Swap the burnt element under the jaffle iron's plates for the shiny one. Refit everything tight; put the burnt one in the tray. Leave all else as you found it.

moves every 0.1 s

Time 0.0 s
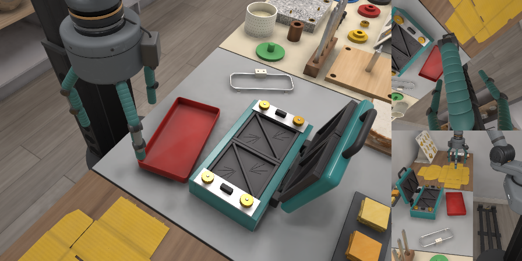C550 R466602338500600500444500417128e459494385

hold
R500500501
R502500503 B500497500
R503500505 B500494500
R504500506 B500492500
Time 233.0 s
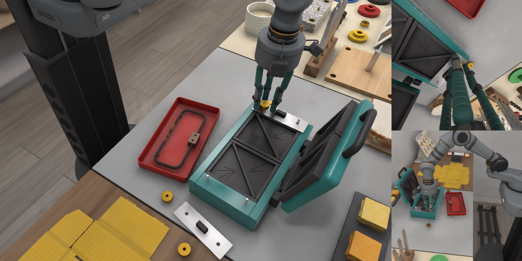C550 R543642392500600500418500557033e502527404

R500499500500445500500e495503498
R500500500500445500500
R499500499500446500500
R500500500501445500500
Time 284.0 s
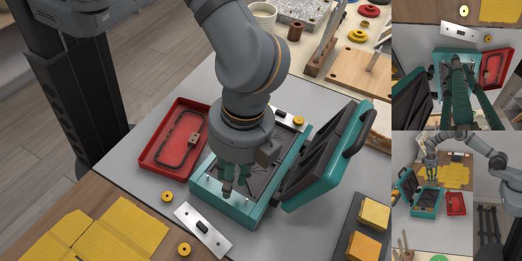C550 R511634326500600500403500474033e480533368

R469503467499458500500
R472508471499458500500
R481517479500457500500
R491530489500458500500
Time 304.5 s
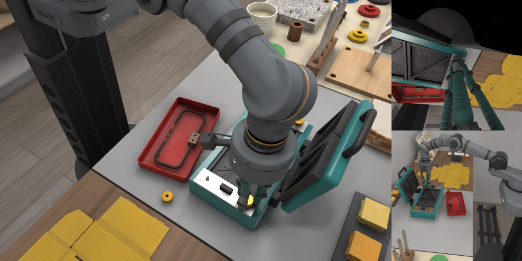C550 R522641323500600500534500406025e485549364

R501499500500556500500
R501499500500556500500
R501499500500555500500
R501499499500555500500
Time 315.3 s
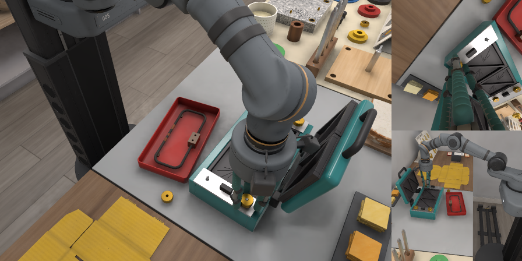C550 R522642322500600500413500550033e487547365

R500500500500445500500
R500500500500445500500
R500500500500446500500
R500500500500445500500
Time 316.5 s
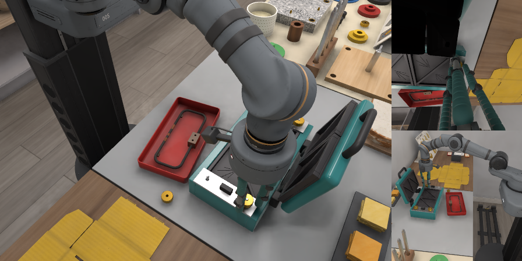C550 R522642323500600500537500407033e485549364

R500500500500449500486
R500500500500468500500
hold
R500500500500498500500
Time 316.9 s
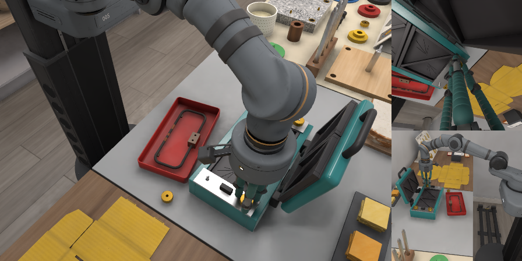C550 R522642323500600500570500429026e485550364

R500500500
hold
hold
R500500500500501500490
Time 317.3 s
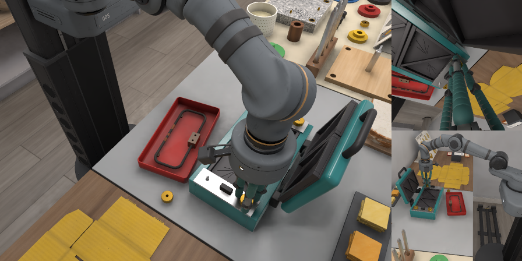C550 R522642323500600500570500429025e485550364

R500500500500504500500
R500500500500523500500
R500500500500544500500
R500500500500553500500e499502499
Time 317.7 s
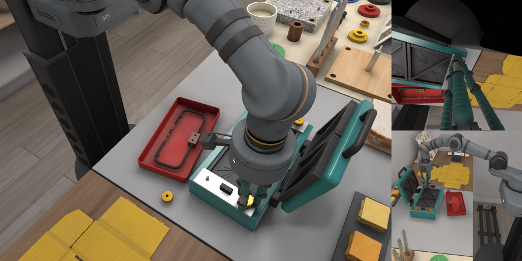C550 R522642323500600500533500406025e485549364

R500500500500554500500
R500500500501555500500
R500500500501556500500
R500500500500555500500
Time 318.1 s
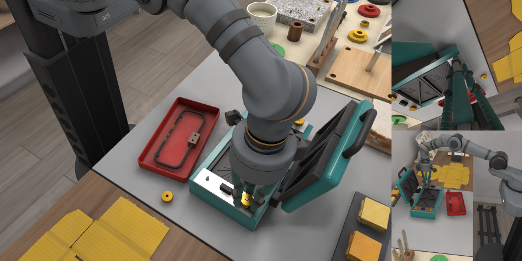C550 R522642323500600500453500412025e485549364

R500500500500555500500
R500500500500555500500
R500500500501555500500
R500500500501555500500
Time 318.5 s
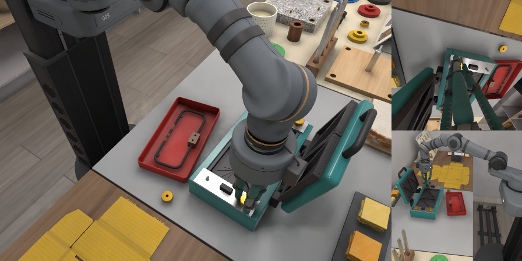C550 R522642322500600500403500475025e486549365

R500500500500555500500
R500500501500555500500
R500500501500555500500
R500499501500555500500
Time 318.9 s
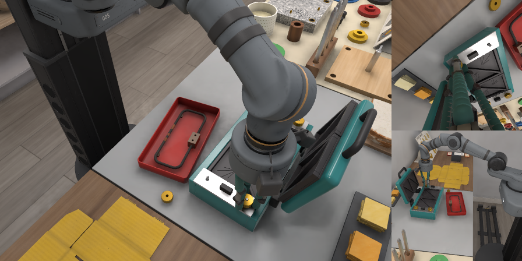C550 R522642322500600500416500554025e487547365

R500499501501555500500e500500500
R500499501501555500500
R500499500500555500500
R500499500500556500500
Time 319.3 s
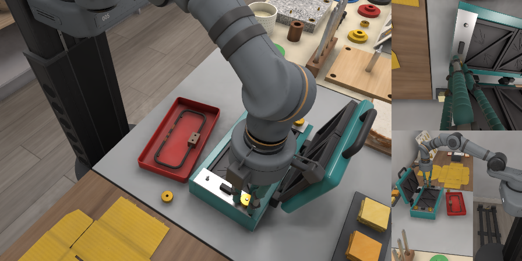C550 R522642322500600500480500598025e488547366

R500500500500557500500
R501500500501558500500
R501500500500558500500
R501500499500559500500
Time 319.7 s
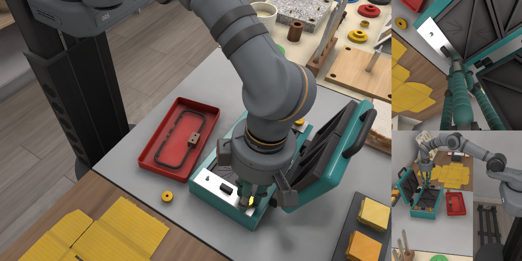C550 R523642323500600499557500582026e489547366

R500500499500555500500
R499500501501536500500
R500500501500517500500
hold
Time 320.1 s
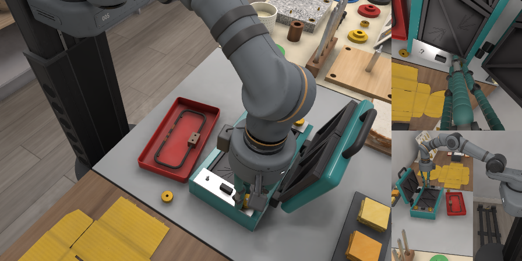C550 R522642323500600500586500552025e490547367

R501499500500502500500
hold
hold
R501499500500500500510
R501499500500500500508
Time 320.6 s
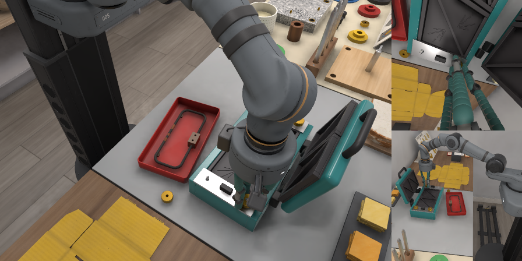C550 R522642323500600500586500551026e490547367

hold
R500500500
R499499500
R499491500500497500500
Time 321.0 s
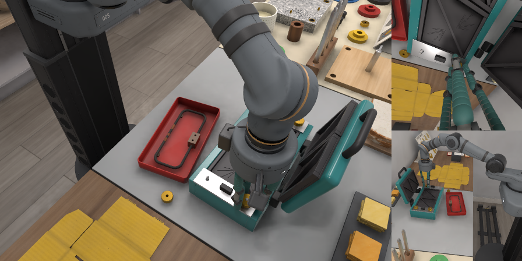C550 R522641323500600500586500551033e490547367

R498483500500491500500
R491481502500477500500e489482499
R483485504500464500500
R474492506500458500500
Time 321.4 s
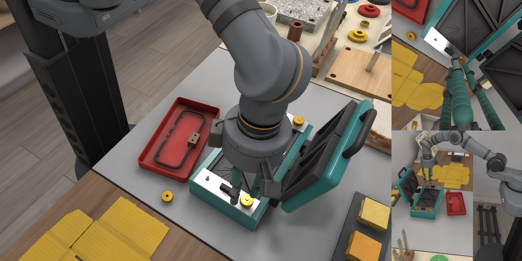C550 R517634324500600499559500581033e486539368

R469498508501456500500
R467500509501456500500
R466500509500457500503
R466500509500457500500
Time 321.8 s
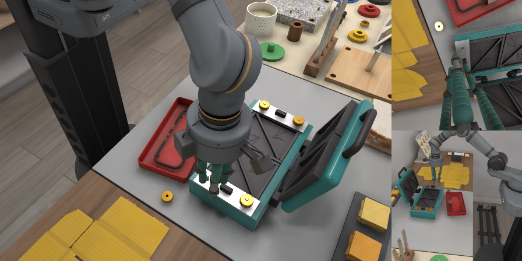C550 R503634328500600499497501600036e476528369

R466499509500456500500
R467500508501457501500
R467500508501457501500
R468501508501456500500
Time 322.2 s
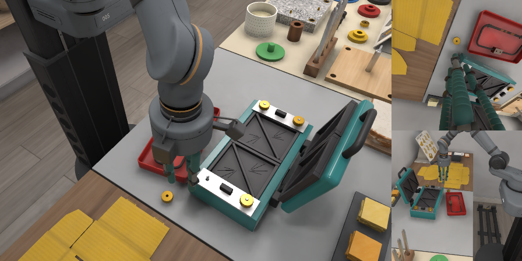C550 R489634332500600500437500577036e467521369

R469503508500457500500
R476511506500457500500
R486519504501457501500
R494528502501456501500
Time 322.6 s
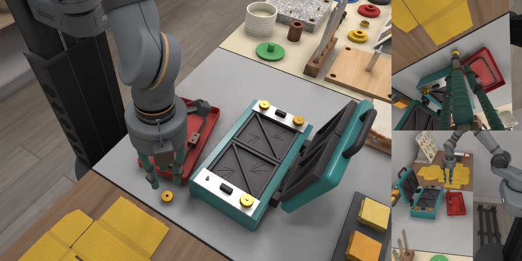C550 R480640334500600500403500523036e460520368

R498532500500457500500
R499530500500461500500
R500525500500467500500
R501515500500481500500
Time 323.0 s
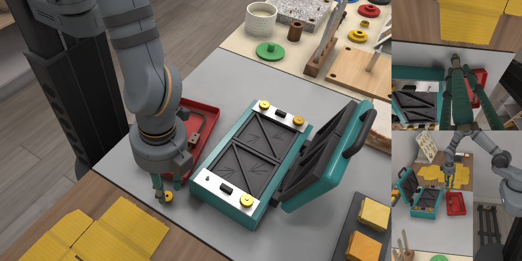C550 R480652335499600501405500470036e463529362

hold
hold
R499499500500500499500
hold
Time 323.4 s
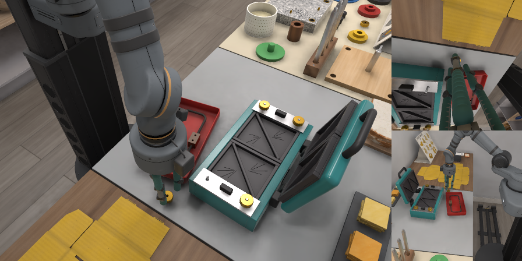C550 R480652334500600500405500468036e463529362

R500500500
R500501500
R500507500
R500513500
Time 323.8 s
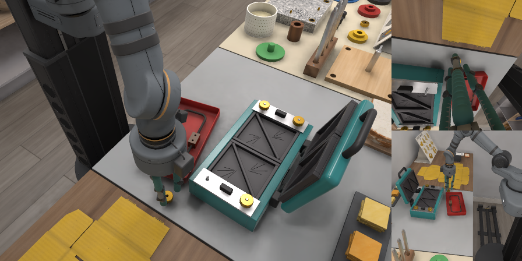C550 R480654334500600500405500468036e463530361

R501516500
R501514500
R500508500
hold
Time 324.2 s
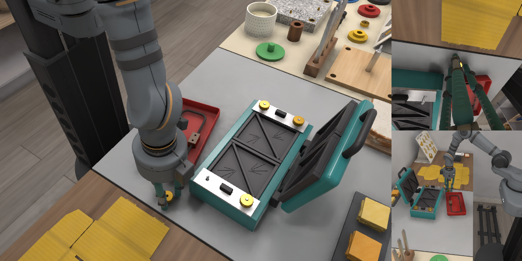C550 R480659334500600501405500468036e464534360

hold
R500500500499500500483
hold
hold
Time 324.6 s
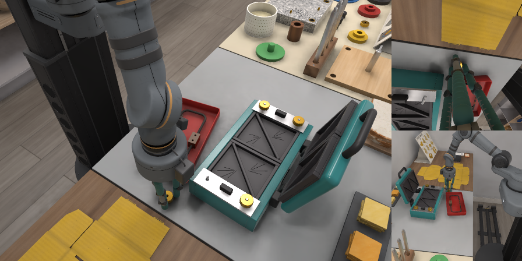C550 R480659334500600500405500468027e464534360

hold
hold
hold
hold
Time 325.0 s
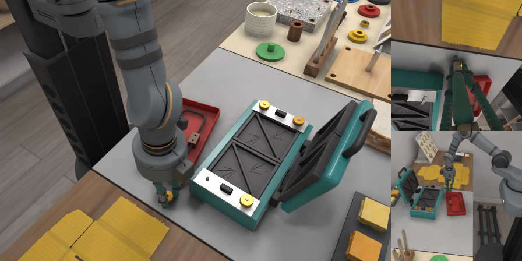C550 R480659334500600500405500468026e464534360

R500499500500500500490
hold
hold
hold
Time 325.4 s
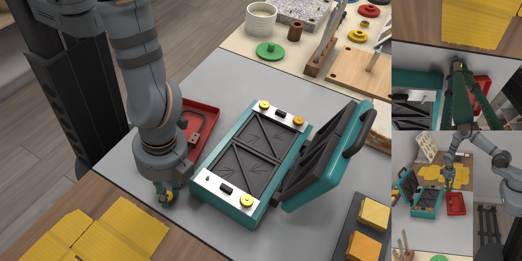C550 R480659334500600500405500468025e464534360

hold
hold
R500491500500489500500
R500481500500477500500
R499476500500468500500e490486508
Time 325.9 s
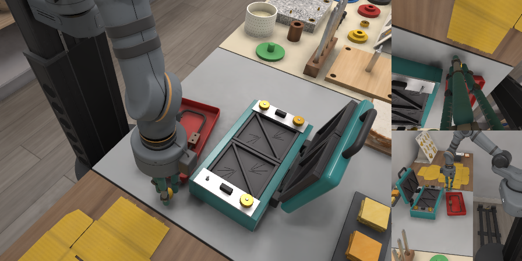C550 R480654334500600499415500447025e463531361

R500476501501463501500e488487510
R500476500501460500500e490487508
R500476500500460500500e492486509
R500476501500460500500
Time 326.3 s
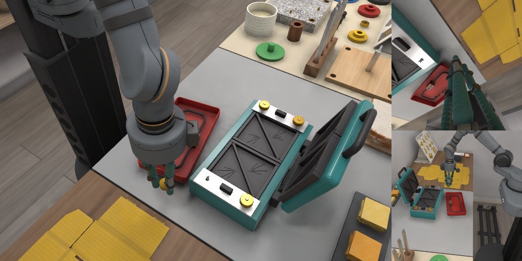C550 R480643334500600499459500409025e459525365

R501476501500459501500
R503478500500459500500
R506482500501459500500
R512488501501459500500
